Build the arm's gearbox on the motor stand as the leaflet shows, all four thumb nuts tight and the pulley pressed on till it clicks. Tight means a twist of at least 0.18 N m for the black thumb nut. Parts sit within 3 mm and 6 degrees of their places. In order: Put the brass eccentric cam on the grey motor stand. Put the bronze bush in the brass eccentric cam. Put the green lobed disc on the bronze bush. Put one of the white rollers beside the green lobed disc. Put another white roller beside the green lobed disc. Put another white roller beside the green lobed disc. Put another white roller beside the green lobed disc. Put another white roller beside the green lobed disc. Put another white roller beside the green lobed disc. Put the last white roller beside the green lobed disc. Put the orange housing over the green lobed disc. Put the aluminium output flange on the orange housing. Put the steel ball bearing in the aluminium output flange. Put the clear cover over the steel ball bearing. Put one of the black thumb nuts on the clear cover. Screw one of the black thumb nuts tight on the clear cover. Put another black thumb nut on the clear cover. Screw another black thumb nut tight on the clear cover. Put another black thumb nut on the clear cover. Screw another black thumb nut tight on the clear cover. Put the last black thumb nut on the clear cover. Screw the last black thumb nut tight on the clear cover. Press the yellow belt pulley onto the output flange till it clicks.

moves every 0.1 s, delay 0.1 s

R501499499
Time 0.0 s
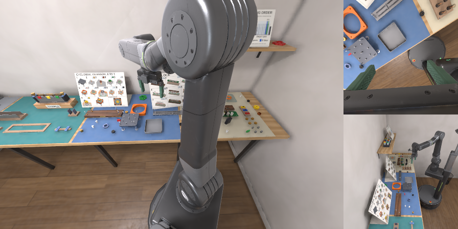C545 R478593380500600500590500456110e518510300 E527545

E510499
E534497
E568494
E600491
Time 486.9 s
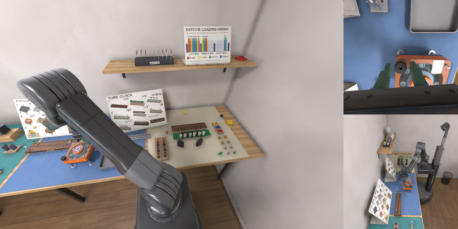C541 R370657355501600500537500407039e427540311 E491541

R502499499500470501500
R502499500500470500500
R501499500500470500500
R501500499500470500500
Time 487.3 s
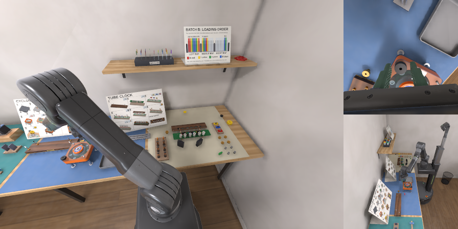C541 R370657355500600500575500434039e427540311 E491541

R501499499499469500500
R501499500499469500500
R501499500500470500500
R501499499500470500500
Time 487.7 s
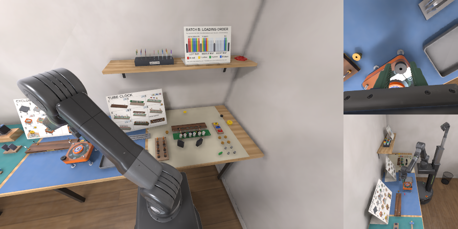C541 R370657355500600500597500475039e427540311 E491541

R501499499500470500500
R501499500500470500500
R501499500500470500500
R501499499500470500500
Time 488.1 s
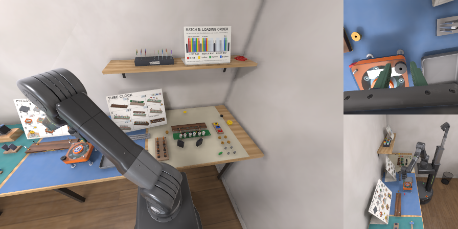C541 R370657356500600500598500521039e427540311 E491541

R501499499500470500500
R501499499499470501500
R501499500499469501500
R501499500500469500500
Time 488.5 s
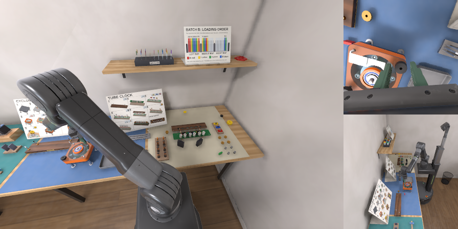C541 R370657355500600499578501562039e427540312 E491541

R501499499500470500500
R501500499500470500500
R502499500500470500500
R501499500500470500500
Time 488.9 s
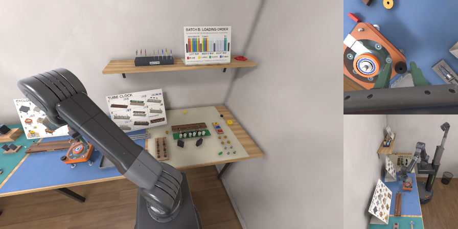C541 R370657355501600499542501591039e427540311 E491541

R501499500500470500500
R501499499500470500500
R501499499500470500500
R501499499500476500500
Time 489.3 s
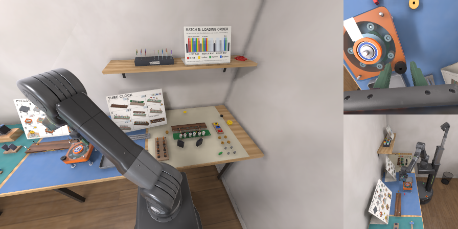C541 R370657355501600499497501600039e427540311 E491541

hold
R501499499500498501500
hold
R501499500500500500500
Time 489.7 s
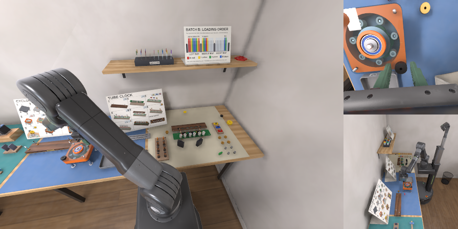C541 R370657355501600499487501599039e427540311 E491541

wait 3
R501499499500500500493
hold
hold
R502499500500500500504
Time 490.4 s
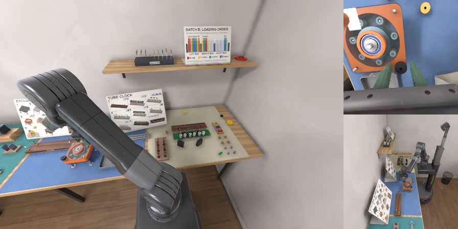C541 R370657355501600499487501599034e427540311 E491541

R502499500500500500493
hold
hold
hold
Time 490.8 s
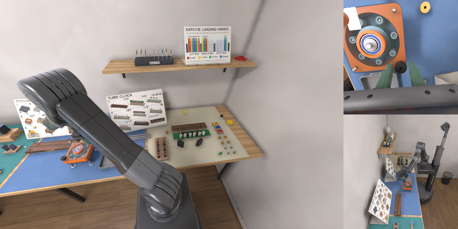C541 R370657355501600499487501599030e427540311 E491541

R501500499500500500493
hold
hold
hold
hold
R501499500
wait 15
R501499499500509501500
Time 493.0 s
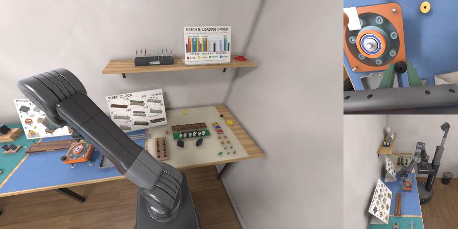C541 R370657355501600499487501599025e427540311 E491541

R501499499500525501500
R501499499500536500500
R501499499500539500500
R501499499501539500500
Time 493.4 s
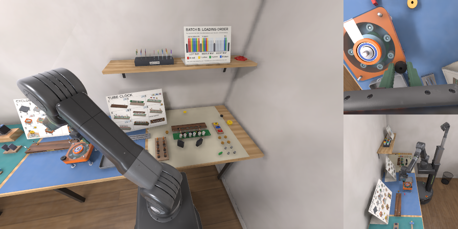C541 R370657355501600499527501596025e427540311 E491541

R501499499501539500500
R500499499500539500500
R500499499500539500500
R500499500500539500500
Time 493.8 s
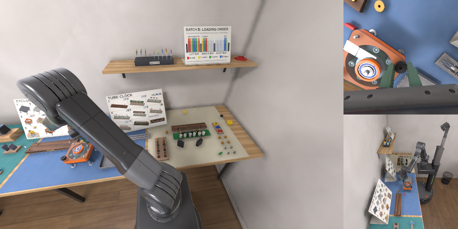C541 R370657355500600499576500565025e427540311 E491541

R501499500500539500500
R501499500501539500500
R501499500501539500500
R501499500500539500500
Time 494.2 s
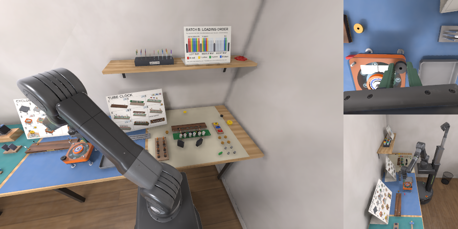C541 R370657355500600500599500511025e427540311 E491541

R501499499500539500500
R501499500500539500500
R501499499500539500500
R501499500501539500500
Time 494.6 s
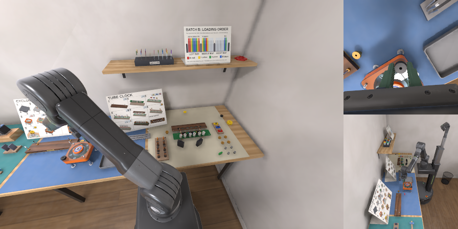C541 R370657355500600500588500453025e427540311 E491541

R501499500501539499500
R501499500500539500500
R501499499500539500500
R501499499500540500500
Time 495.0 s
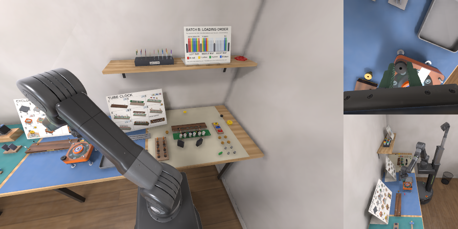C541 R370657355500600500547500412025e427540311 E491541

R501499499500531500500
R501499499500514500500
hold
hold
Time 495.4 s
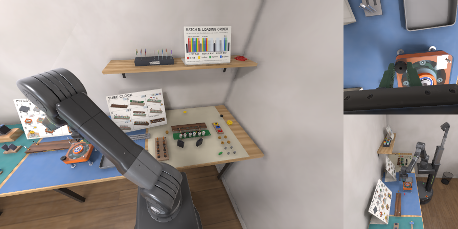C541 R370657355500600500513500401025e427540311 E491541

R501499499500500500515
hold
hold
hold
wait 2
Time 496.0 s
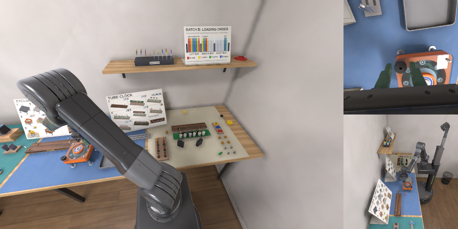C541 R370657355501600500513500401040e427540311 E491541

hold
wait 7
R501499500500493500500
R501499500500481500500
R502499500500472500500
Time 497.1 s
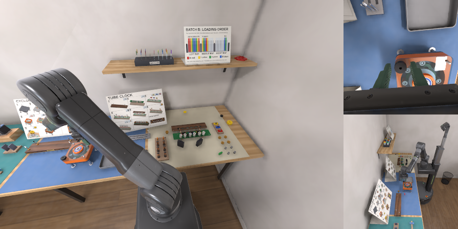C541 R370657355501600500526500404040e427540311 E491541

R502499499500470500500
R501499499500470501500
R501499500500470501500
R501499500500470500500
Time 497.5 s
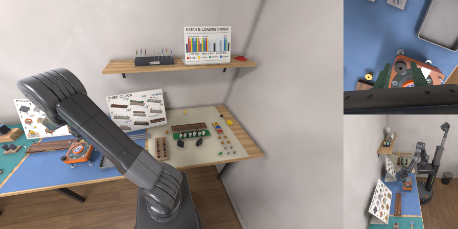C541 R370657355500600500567500425040e427540311 E491541

R501499499499470500500
R501500499499469500500
R501499500500469500500
R501499500500470500500
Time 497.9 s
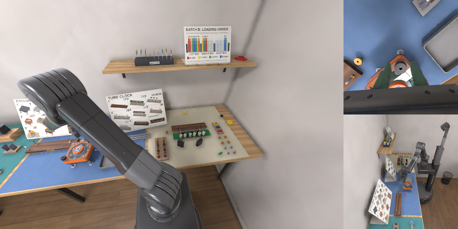C541 R370657355500600499593500464040e427540311 E491541

R501499499500470500500
R501499499500470500500
R501499499500470500500
R501499500500470500500
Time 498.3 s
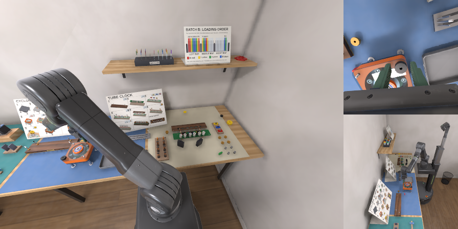C541 R370657355501600500600499509040e427540311 E491541

R501499500500470500500
R501499499499470500500
R501499499499470500500
R502500500500470501500
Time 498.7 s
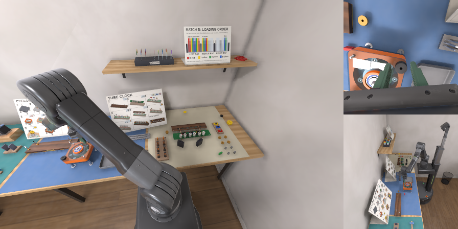C541 R370657355501600499585500553040e427540311 E491541

R502500500500469501500
R501499499500469500500
R501499499500470500500
R501499500500470500500
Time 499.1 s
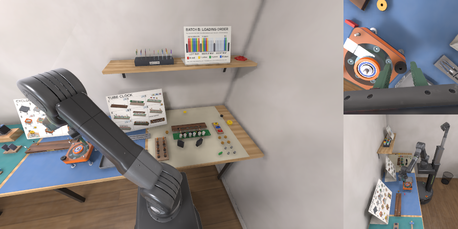C541 R370657355501600499552500585040e427540311 E491541

R501499500500470500500
R501499500500470500500
R501499499500470500500
R501499499500470500500
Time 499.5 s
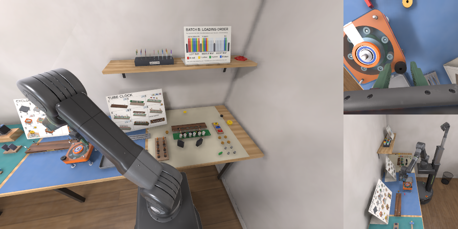C541 R370657355501600499508501600040e427540311 E491541

R501499499500477500500
R501499500500489500500
hold
hold
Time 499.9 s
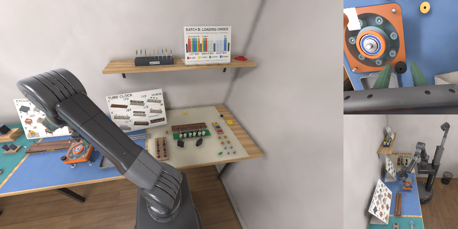C541 R370657355501600500487501599040e427540311 E491541

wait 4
R501499499500500501493
hold
R502499500500500500500
R501499500500500500504
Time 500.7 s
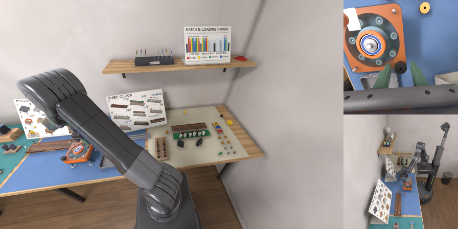C541 R370657355501600499487501599040e427540311 E491541

R501499499500500500493
R501499499
hold
hold
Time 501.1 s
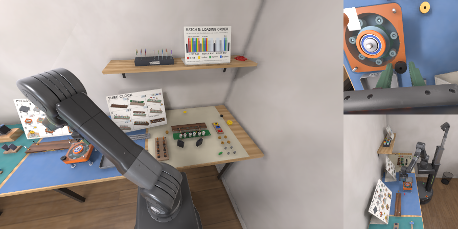C541 R370657355501600499487501599034e427540311 E491541

hold
R501499499500500500493
hold
R501499500500500500493
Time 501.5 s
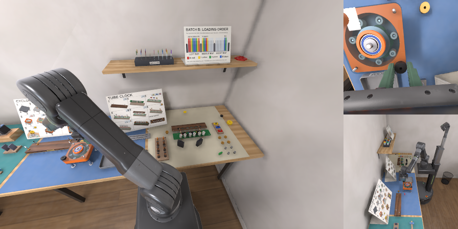C541 R370657355501600499487501599025e427540311 E491541

R501499500500500500504
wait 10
R501499499
hold
hold
hold
hold
hold
R501499499500509500500
R501499499500525500500
R501499499500535500500
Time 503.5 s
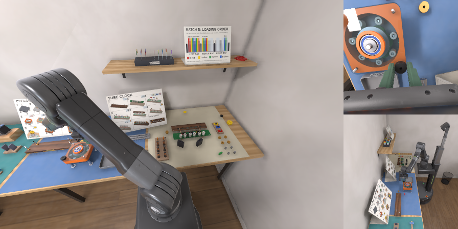C541 R370657355501600499498501600025e427540311 E491541

R501499499500538500500
R501499499501539500500
R501499499501540500500
R501499499500539500500
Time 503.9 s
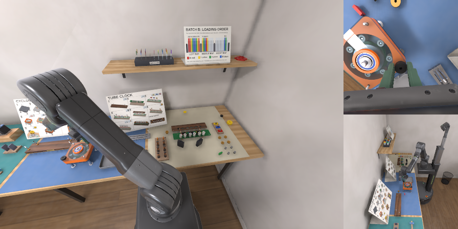C541 R370657355501600499553500585025e427540311 E491541

R501499499500539500500
R501499499500540500500
R501499500500534500500
R501499500501523500500
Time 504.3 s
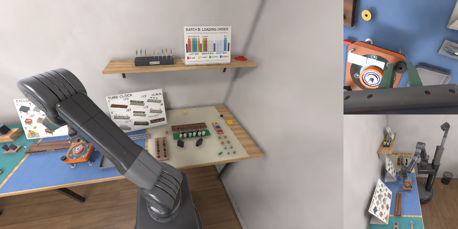C541 R370657355500600499591500541026e427540311 E491541

R501499499501515500500
R501499499500513500500
R501499499500513500500
R501499500500513500500
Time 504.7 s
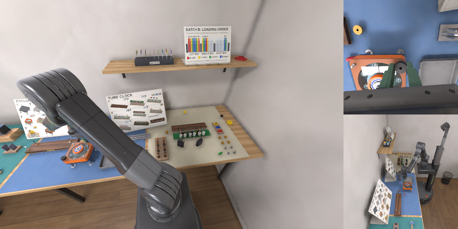C541 R370657355500600499598500518025e427540311 E491541

R501499500500514500500
R501499500500514500500
R501499500500513500500
R501499499500513500500
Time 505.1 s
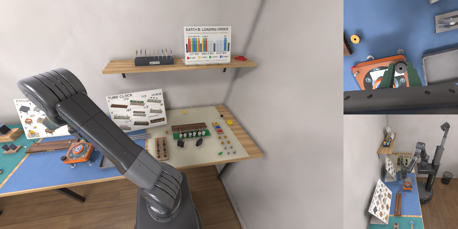C541 R370657355500600499600500498025e427540312 E491541

R501499499501514500500
R501500499501514500500
R501500499500513500500
R501499499500513500500
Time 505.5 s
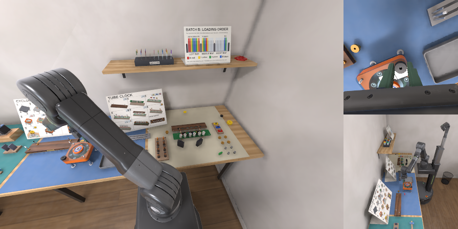C541 R370657355500600500597500478026e427540311 E491541

R501499500500513500500
R501499500500513500500
R501499500500513500500
R501499499500513500500
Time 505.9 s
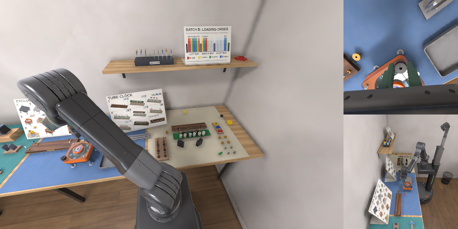C541 R370657355500600500591500459025e427540311 E491541

R501499499500519500500
R501499499500530500500
R501499500501537500500
R501500500501533500504
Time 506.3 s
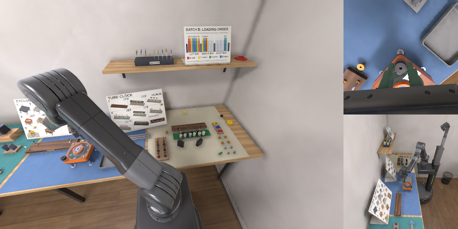C541 R370657355500600500571500429026e427540311 E491541

R501500499500523500500
R501499499500516500504
R501499500500514500500
R501499500500513500500
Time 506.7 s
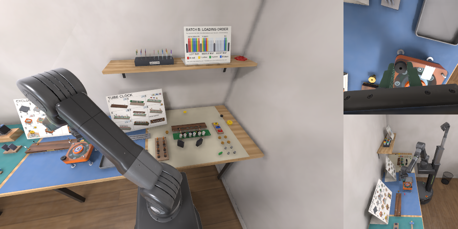C541 R370657355500600500546500411026e427540311 E491541

R501499500500513500500
R501499499500514500500
R501499499500514500500
R501499500500513500500
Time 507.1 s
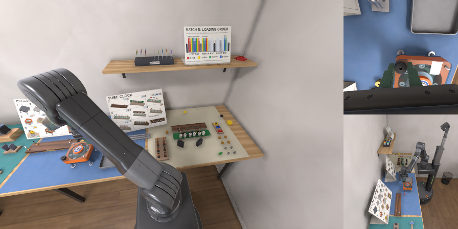C541 R370657355500600500524500403026e427540311 E491541

R501499500500510500500
hold
hold
R501499500500500500515
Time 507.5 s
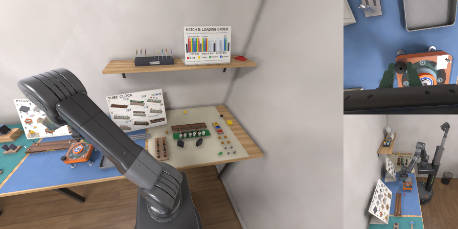C541 R370657355501600500513500401025e427540311 E491541

hold
hold
hold
hold
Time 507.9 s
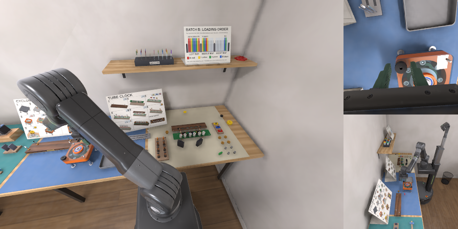C541 R370657355501600500513500401040e427540312 E491541

hold
hold
hold
hold
R501499499
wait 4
R501499499500493500500
R501499499500481500500
R501499499500472500500
R501500500500470500500
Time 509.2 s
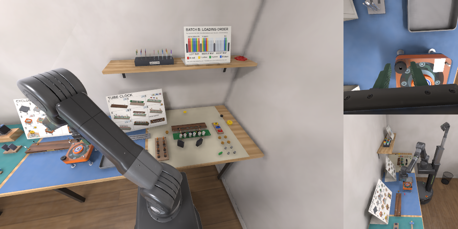C541 R370657355501600500532500405040e427540311 E491541

R501500500500470501500
R501499500499470501500
R502498499500470500500
R501499499500469500500
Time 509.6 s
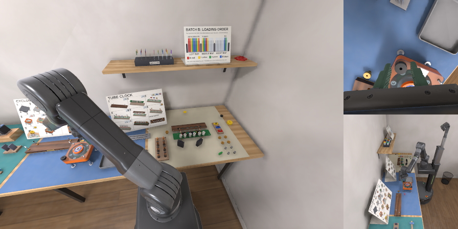C541 R370657355500600500571499429040e427540311 E491541

R501499499500469500500
R501499500500470500500
R501499499500470500500
R501499499499470500500
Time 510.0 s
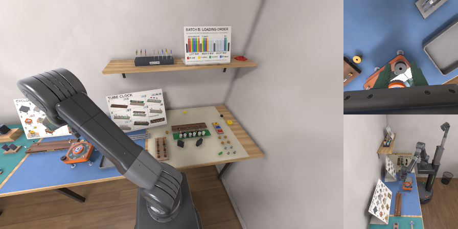C541 R370657355501600500595499469040e427540311 E491541

R501499499499470500500
R501500500500470500500
R501500500500470500500
R501499499500470500500
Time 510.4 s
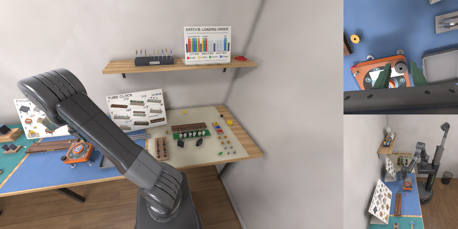C541 R370657355501600500599499515040e427540311 E491541

R501499499500470501500
R501499499500469501500
R501499500500469500500
R501499500500470500500
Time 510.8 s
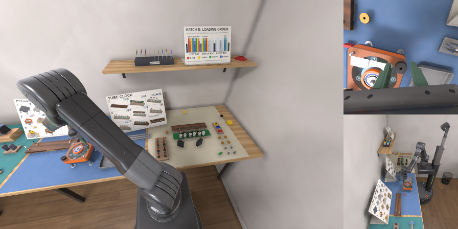C541 R370657355500600500581500558040e427540311 E491541

R501499500500470500500
R501499500500470500500
R501499499500470500500
R501499499500470500500
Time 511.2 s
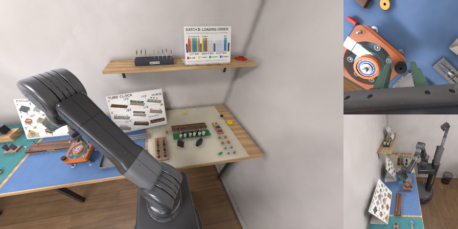C541 R370657355501600500547500588040e427540311 E491541

R501499500500470500500
R501499500500470500500
R501499500500470500500
R501499499500476500500
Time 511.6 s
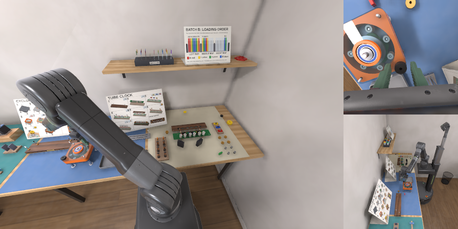C541 R370657355501600500503500600040e427540311 E491541

hold
R501499499500498500500
hold
R501499500
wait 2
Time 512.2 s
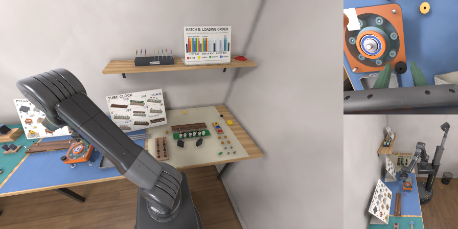C541 R370657355501600500487500599040e427540311 E491541

hold
R501499499500500500493
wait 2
R501499500500500501493
hold
